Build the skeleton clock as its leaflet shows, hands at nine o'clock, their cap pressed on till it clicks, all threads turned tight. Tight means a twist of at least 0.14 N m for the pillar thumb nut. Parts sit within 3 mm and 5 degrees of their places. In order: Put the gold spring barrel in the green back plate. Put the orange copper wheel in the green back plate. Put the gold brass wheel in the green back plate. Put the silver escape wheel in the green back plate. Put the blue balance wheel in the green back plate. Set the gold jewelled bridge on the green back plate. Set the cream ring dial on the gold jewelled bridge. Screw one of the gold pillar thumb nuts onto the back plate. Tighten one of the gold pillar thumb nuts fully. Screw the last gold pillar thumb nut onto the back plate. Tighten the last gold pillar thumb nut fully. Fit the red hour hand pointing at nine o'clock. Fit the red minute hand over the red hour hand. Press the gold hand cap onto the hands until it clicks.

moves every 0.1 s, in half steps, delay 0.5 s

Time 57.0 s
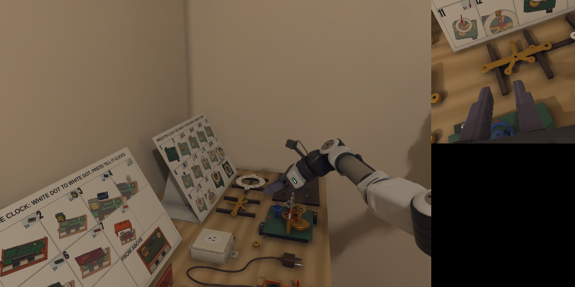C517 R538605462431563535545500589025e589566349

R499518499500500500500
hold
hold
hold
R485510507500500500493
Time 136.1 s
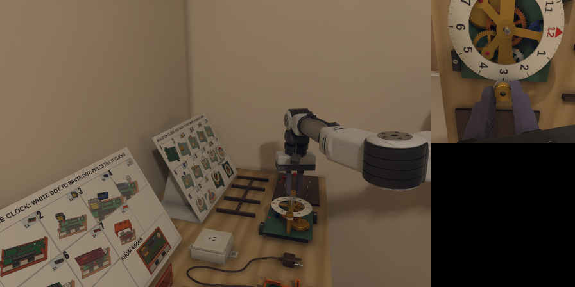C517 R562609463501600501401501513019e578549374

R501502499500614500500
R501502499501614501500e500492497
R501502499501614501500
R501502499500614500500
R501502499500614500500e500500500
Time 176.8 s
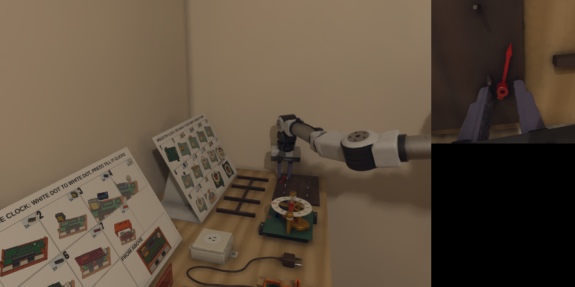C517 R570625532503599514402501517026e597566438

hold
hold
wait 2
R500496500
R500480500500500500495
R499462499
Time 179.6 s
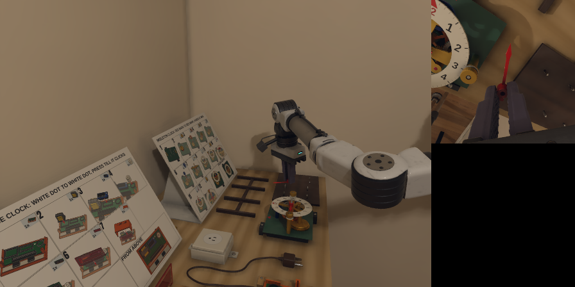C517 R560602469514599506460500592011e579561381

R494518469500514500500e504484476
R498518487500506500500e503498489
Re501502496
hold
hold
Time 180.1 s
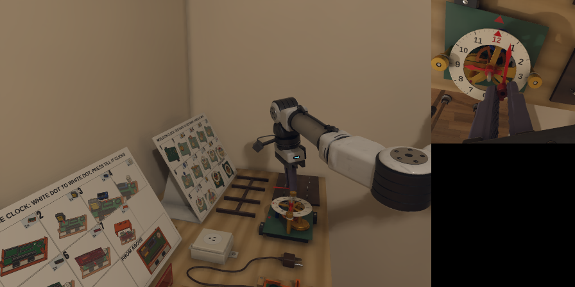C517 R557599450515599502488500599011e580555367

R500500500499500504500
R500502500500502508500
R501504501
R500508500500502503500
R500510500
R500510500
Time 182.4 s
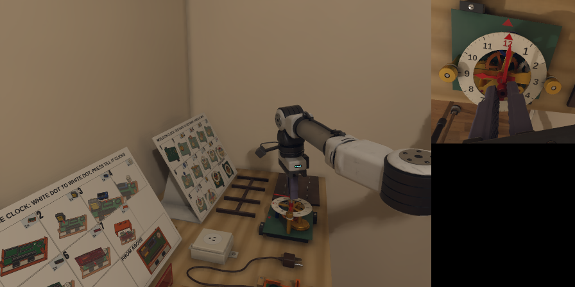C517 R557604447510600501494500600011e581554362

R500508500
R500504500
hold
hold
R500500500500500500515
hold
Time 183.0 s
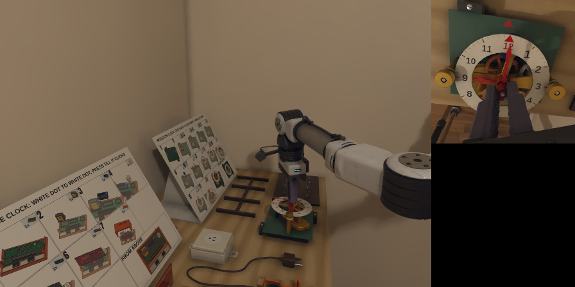C517 R557607447510600501494500600011e582555362

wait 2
R500498500
hold
R497496500
R492482500500500503500e497482500
R480468498500502506500
R453478494503508517500
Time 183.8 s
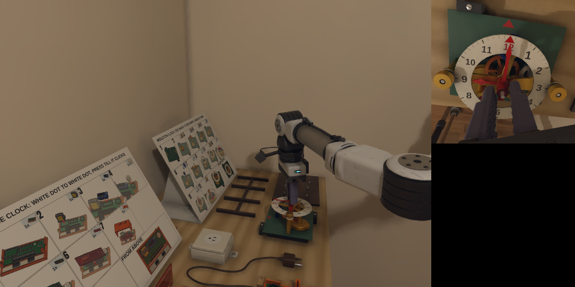C517 R557607447510600501494500600024e582556362

R425498489505514527500
R409514488505516532500
R406516488505516535500e505498483
R406518488506516537500e505500483
R406516488506516537500e507506481
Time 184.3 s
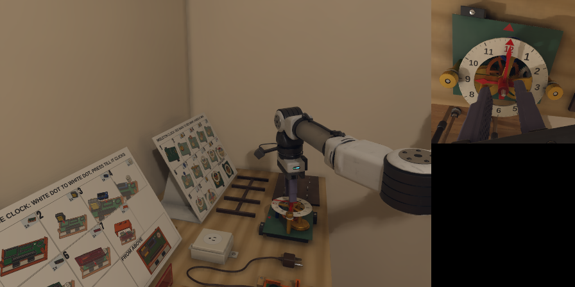C517 R555604447508600501495500600026e581553362

R408518489506516534500e507512484
R408518489506518534500
R409516488508518535500
R409516488506516537500
R409516488506516537500
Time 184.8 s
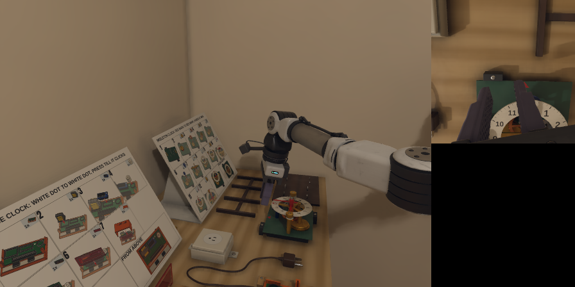C517 R533606444481598506509495599026e582552359

R409516491508516535500
R412516490506516534500
R415514490506516534500
R432512493506514528500
R450508494505510521500
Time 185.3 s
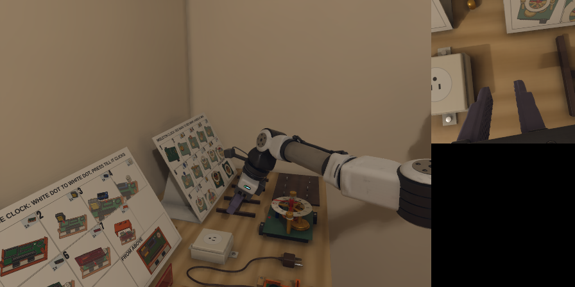C517 R509610441454587517525495597026e584556355

R474504498502506513500
R490502499
hold
hold
R485504507500496497497
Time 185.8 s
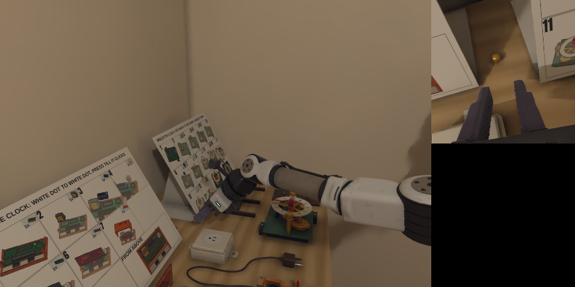C517 R487614439434570529539499592026e586563355

R469508515498492493500
R455514524497490492500
R450518524496490490500
R454526519498492493500
R465532513
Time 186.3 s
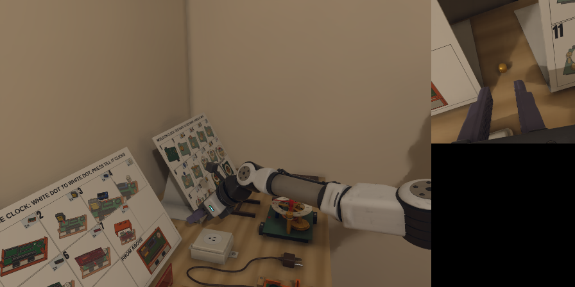C517 R484615439431566531542500591026e586565356

R479534507499498499500
R486530506
R490526504
R493524502
R494514500
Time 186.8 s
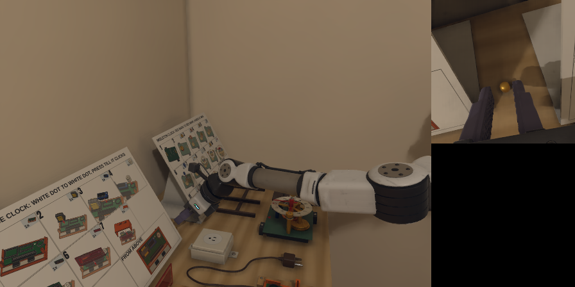C517 R473619444434571525535499594023e581563373

hold
hold
R500500500500500500484
R500498500
hold
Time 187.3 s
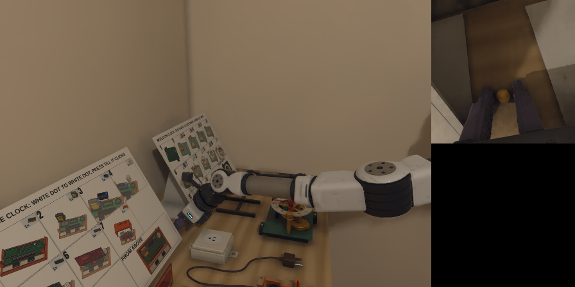C517 R469627445435572524534500594023e581566382

hold
R499498501
hold
hold
hold
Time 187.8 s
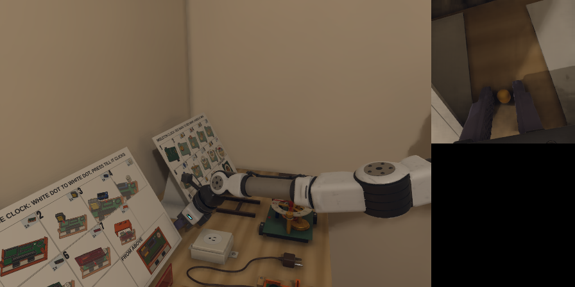C517 R469627445435572524534499594018e581567382

R500482500
R503462500e495476482
R520446500
R540444499500502500500
R569454503500504500500
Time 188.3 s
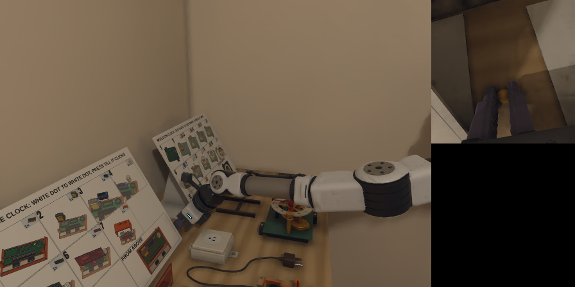C517 R469627445434572524534500594013e581566382

R593466504500506500500
R609474505501506499500
R610476503501506499500
R610476503501506499500e523492433
R610476503499506499500
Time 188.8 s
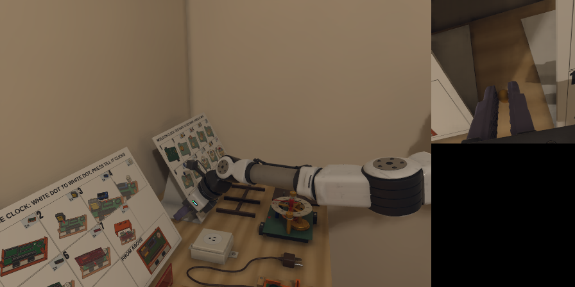C517 R474616445434571524535500594013e580562374

R612476505499506499500
R612476505
R612476505501506499500
R612476505501506499500
R610476503499506499500
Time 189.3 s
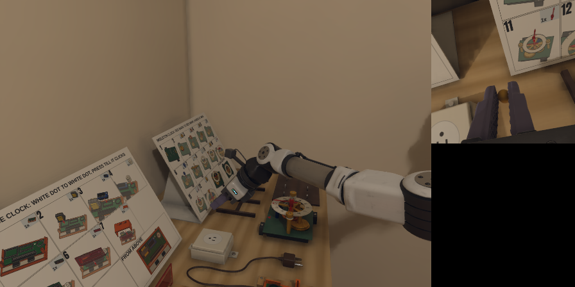C517 R502608446435571528540499592013e585560354

R609474505499506499500
R603476505
R592482505501504499500
R565500504
R537518502
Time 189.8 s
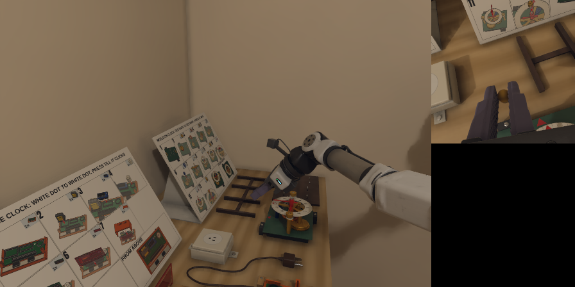C517 R532602447437571531544499590013e591559342

R514518503500502500500
hold
hold
hold
R501504499
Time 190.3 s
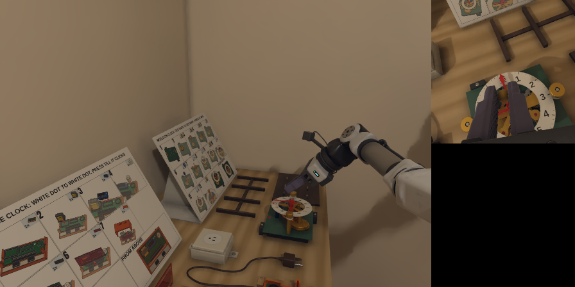C517 R554598448439572533547499588013e593558338

R501508499
R501510499
R500510500
R500510500
R501508501
hold
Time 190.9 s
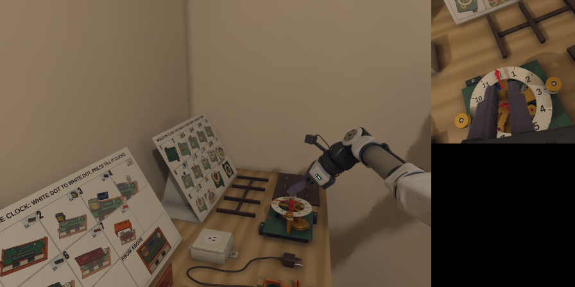C517 R555600448439572534548499588013e594560338

hold
R500500500
hold
hold
R500504500
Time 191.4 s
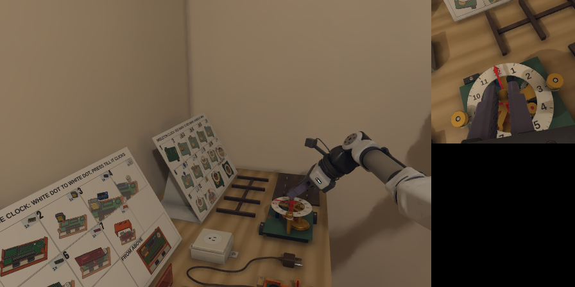C517 R555603448439572534548499588013e594561338

R500510500
R500512500
R501512499
R501514499
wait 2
R500504500
R500496500
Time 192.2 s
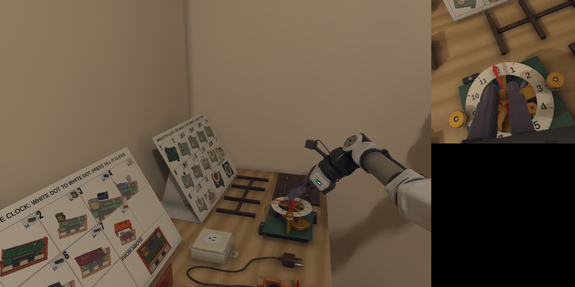C517 R555604448438571534548499588013e594562338

hold
R500494500
hold
hold
R500494500500500503537
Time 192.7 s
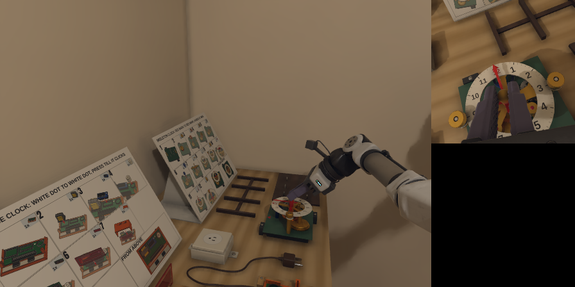C517 R555604448439571534548499588013e594562337

hold
hold
hold
hold
hold
hold
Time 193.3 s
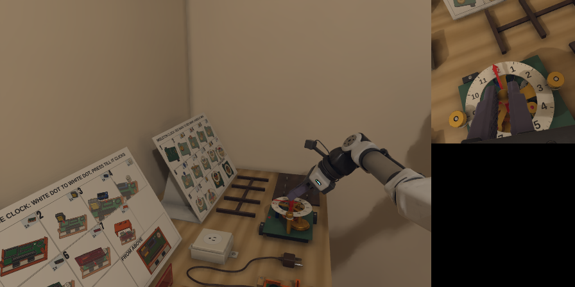C517 R555604448439572533548500588013e594561338

hold
R501490499
R501468499
R504444499
R508424497
R513412493
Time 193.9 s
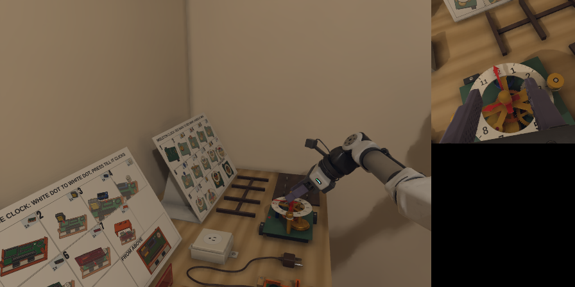C517 R555603448438571534548500588050e594561338

R514404491
R514414491
R511434494
R507460496501500501500
R501482499
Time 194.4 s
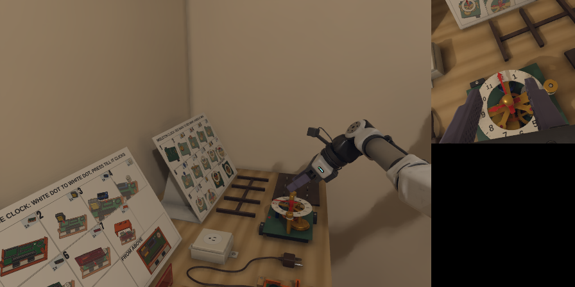C517 R556593447438571534548500588050e593555337

R500496500
hold
hold
hold
hold
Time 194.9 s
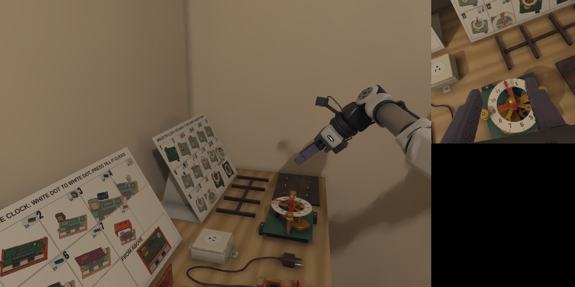C517 R559574445438571534548500588050e593545336

hold
hold
hold
hold
hold
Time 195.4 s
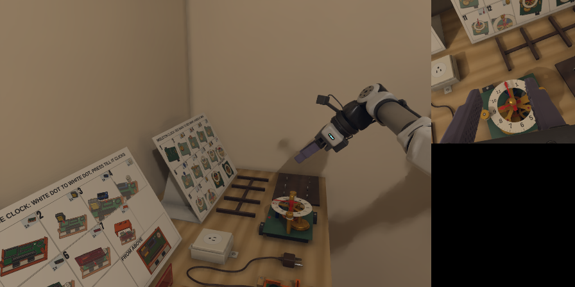C517 R559573445438571534548500588050e593544336

hold
hold
hold
hold
hold
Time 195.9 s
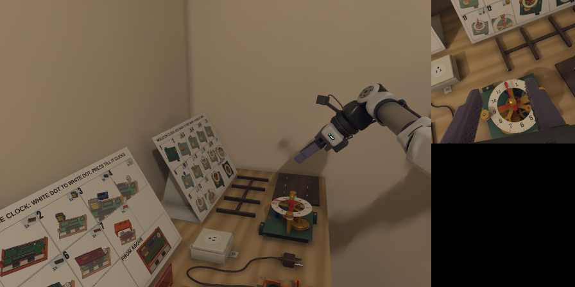C517 R559573445438571534548500588050e593544336

done
